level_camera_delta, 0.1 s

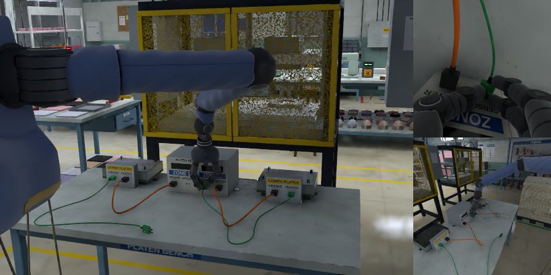R -17 635 1757, 1 97 24, -100 0 3, 7, tips 0 -7 174, 15 25 184, -15 19 178. Base. Camera 700, -1 24 97, 100 3 0

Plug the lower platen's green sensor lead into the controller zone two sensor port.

R500503498500500500494t500503499i499497499m501488495 B500500500
